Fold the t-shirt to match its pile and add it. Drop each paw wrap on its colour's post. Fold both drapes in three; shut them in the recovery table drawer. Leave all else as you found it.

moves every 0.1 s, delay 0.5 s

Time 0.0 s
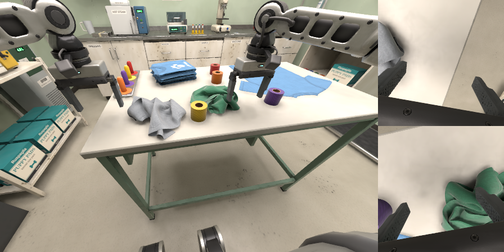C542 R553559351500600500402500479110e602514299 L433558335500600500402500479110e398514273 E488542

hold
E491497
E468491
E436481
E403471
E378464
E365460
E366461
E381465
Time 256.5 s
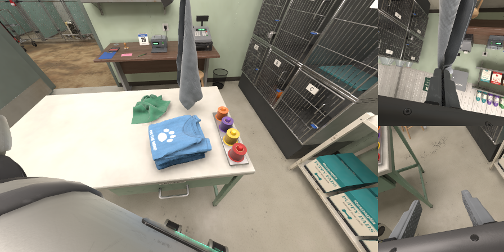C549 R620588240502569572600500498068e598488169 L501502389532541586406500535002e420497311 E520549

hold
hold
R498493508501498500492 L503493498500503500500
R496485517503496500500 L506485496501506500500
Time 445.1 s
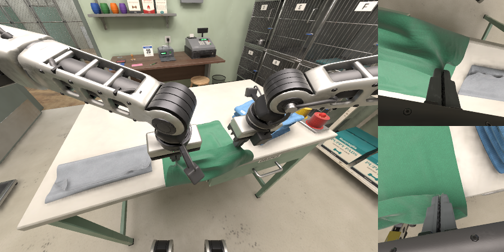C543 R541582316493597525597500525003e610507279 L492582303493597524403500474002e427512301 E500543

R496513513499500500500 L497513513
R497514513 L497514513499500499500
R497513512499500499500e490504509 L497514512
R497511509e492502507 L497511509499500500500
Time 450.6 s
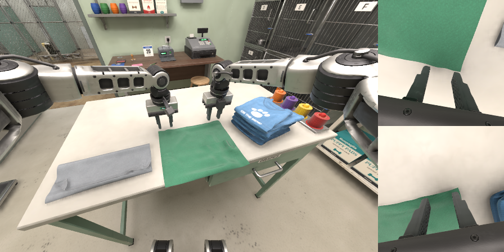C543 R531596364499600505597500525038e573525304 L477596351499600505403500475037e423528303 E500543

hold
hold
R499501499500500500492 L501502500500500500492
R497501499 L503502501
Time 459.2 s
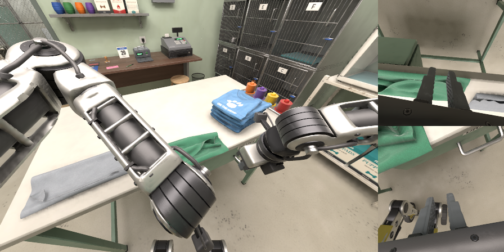C543 R547592301494597523597500525021e616516278 L495592287489590542403500475020e444521306 E500543

B489500467
B494500483
R499500501
L499500500
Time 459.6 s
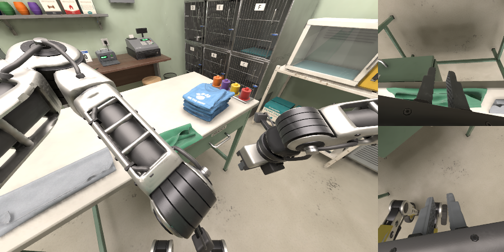C543 R547592301494597524597500525021e616517277 L495592287489590542403500475020e444521306 E500543

hold
hold
hold
hold
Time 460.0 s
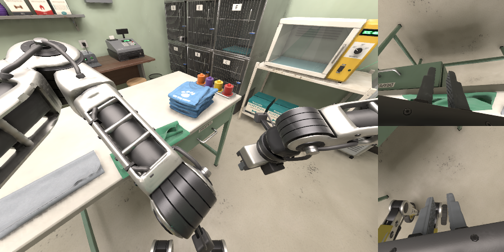C543 R547592301494597524597500525021e617517274 L495592287489590542403500475020e446521306 E500543

R499503505500502503516 L495499502499499500517
R498506511501505506500 L490498505498497499500
R498509517501508509500 L485497507497496498500
R498510521501510512500 L481497509497495498500
R497511523501511513500 L480496510497494498500
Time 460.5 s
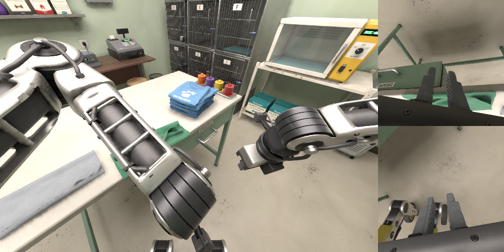C543 R546592301494597524597500525021e617516274 L494592287489590542403500475020e446521306 E500543

R497512523501511512500 L480496510496494498500
R497512523502510512500 L479496510496495498500
R498511523502510513500 L479496510496495498500
R498511522502510513500e502508498 L480496509497494498500
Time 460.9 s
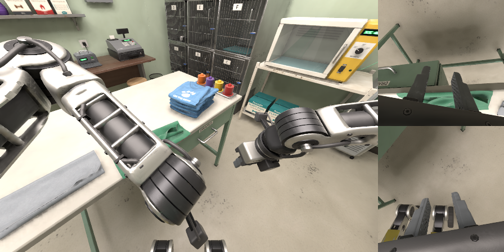C543 R546594306488596525598508519037e619519273 L491591289489591539404500471037e439521305 E500543

R498511522501511512500 L480496510497494498500
R497512523501511512500 L480497510496495499500
R497512523502510513500 L480496510496495498500
R497512522502510513500 L480496510496494498500
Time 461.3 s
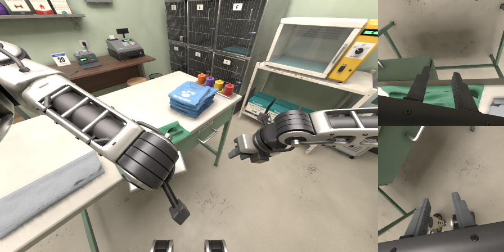C543 R545599316474592530597526503037e621525271 L482589293489594533407502463037e424520302 E500543

R497511523501511512500 L480496510496494498500
R497511523501511512500 L480496510497495498500
R497511523502511513500 L479496510497495498500
R498511523502510513500 L479496509496494499500e481497482
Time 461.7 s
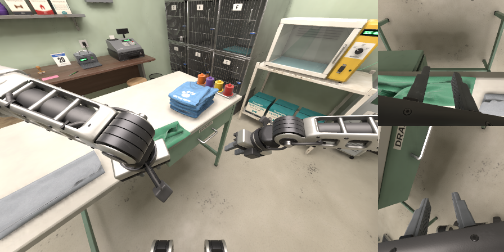C543 R544604326463585537589544489037e621530271 L473588297489596527411502455037e410520296 E500543

R498511523502510512500 L480496510496494499500
R497511523501511512500 L481496510496494498500
R497512522501511512500 L480496510496494498500
R497512523502510512500 L479496510497495498500
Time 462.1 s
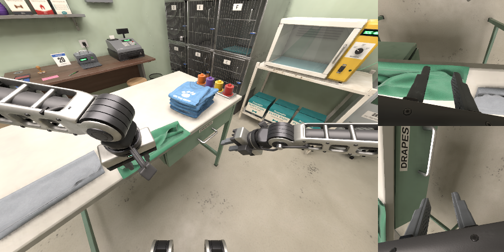C543 R542610336454577545577560476037e620536272 L464586302490597521415502448037e398521288 E500543

R498511522502510512500 L480497509497495498500
R498508517501508510500 L485497507497496499500
R500506512501506507500 L490498505498497499500
R501503507 L495499503
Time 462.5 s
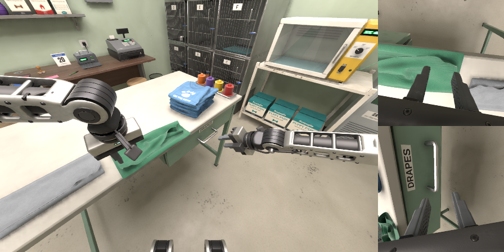C543 R541615346448566554559574467037e618545274 L455584306491599514420501441037e391521280 E500543

R500501502500501501500
hold
hold
R498503503
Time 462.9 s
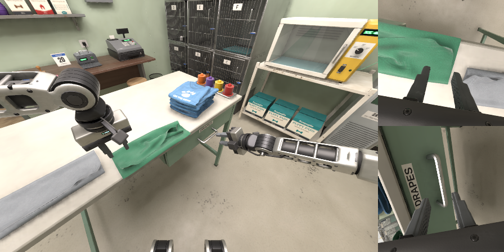C543 R540619355446556563541583461037e614558273 L447583310493599508424500435037e386522274 E500543

R495506506
R491509510
R489511512
R489512514
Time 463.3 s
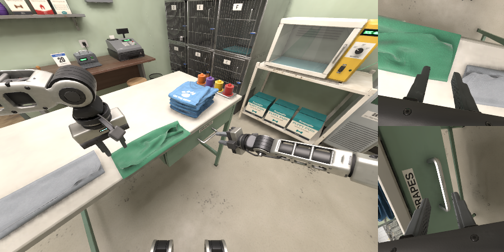C543 R540620356446554565537584461037e613560272 L446582311494600508425500434037e385522273 E500543

R489512514
R489512513
R490511512
R492509510
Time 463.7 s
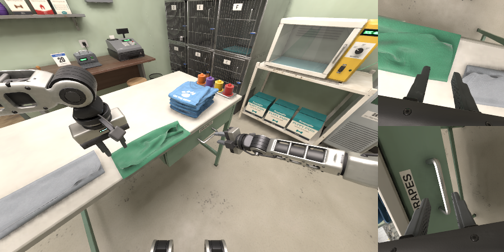C543 R538622359446554565537584461037e611562275 L446582311494600508425500434037e385522274 E500543

R494506508
R497503504
hold
hold
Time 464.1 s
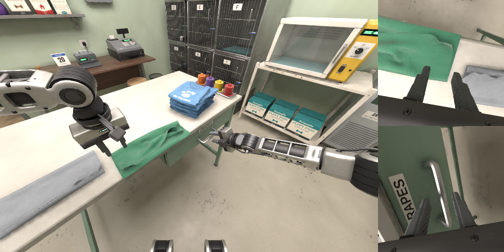C543 R533628365446554565537584461037e604565280 L446582311494600508425500434037e385522274 E500543

R500500500500500500464
hold
hold
hold
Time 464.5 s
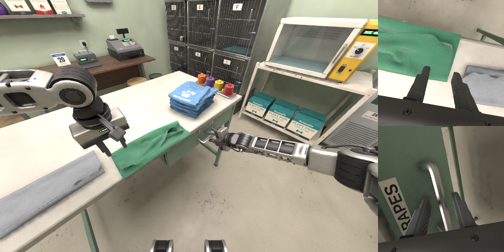C543 R530631368446554565537584461037e599566284 L446582311494600508425500434037e385522274 E500543

hold
hold
R502498498
R505498495
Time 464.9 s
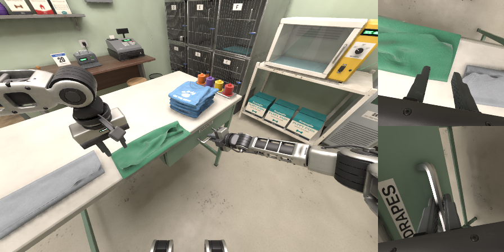C543 R530631368446554564537584460012e599566283 L446582311494600508425500434037e385522273 E500543

R509498490
R513498485
R515498483
R515498484
R514498484500500500500
R514498484
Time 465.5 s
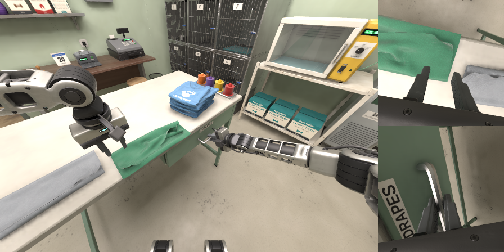C543 R531631367446554565537584461012e600566282 L446582310494600507425500434037e385522273 E500543

R514498484
R514498484
R514498484
R515498484
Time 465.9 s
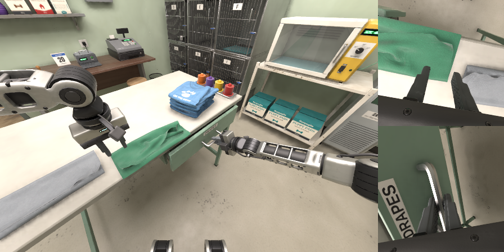C543 R536631362446554565537584461012e605567277 L446582311494600508425500434037e385522273 E500543

R515498484
R515498484
R514498484
R514498484
